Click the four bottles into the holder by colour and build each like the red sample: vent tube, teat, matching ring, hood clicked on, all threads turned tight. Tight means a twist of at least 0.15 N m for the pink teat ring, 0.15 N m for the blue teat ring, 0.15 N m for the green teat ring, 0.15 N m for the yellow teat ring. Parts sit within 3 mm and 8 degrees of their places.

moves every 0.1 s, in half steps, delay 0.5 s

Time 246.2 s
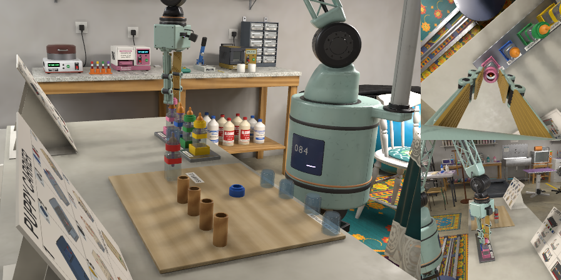C515 R470566639500600500460500408037e520375632

hold
R500504500
R500504500
R500504500
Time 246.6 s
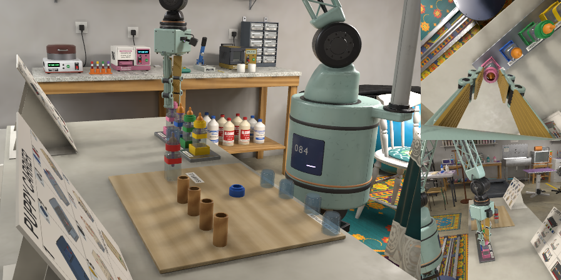C515 R470568639499600500460500408037e519376632

hold
hold
hold
R500502500
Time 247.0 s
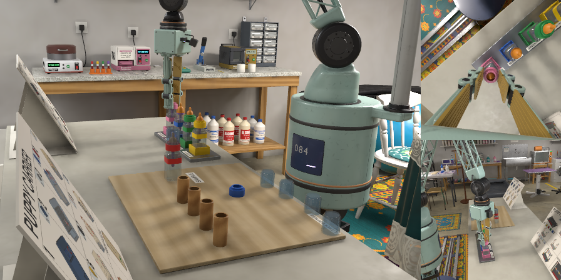C515 R470569639499600500460500408037e518377632

R498504500
hold
R500502500500506500500
R500502500500534502500
R498502500500564500500
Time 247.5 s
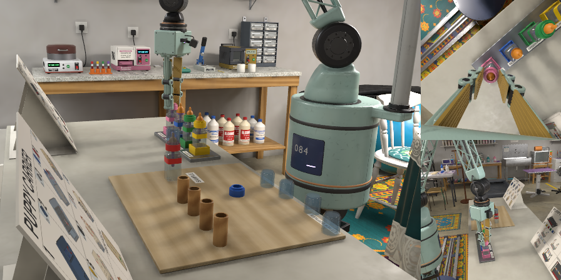C515 R470569639499600500460500408037e518377632

R498502500500580500500
R498502500500582500500
R500502500500580502500
R500502500500580502500
